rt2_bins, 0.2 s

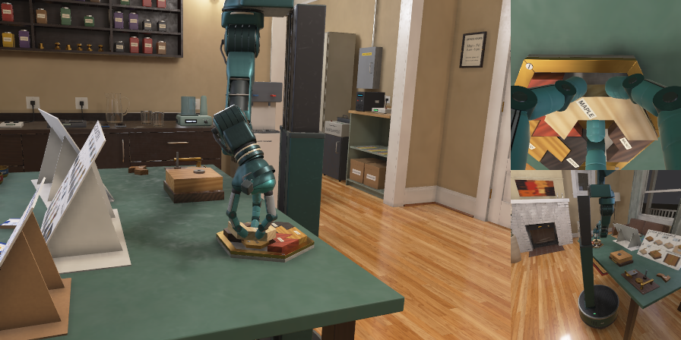R 72 506 62, 0 -1 -100, 73 -68 1, 29, tips 0 -18 153, 16 9 152, -28 16 153. Base. Camera 145 1429 386, -8 -98 -20, -100 8 3

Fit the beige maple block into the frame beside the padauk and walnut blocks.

0 128 128 124 127 129 127 229 128 128 128 128 128 128 128 128 128 128 128 128
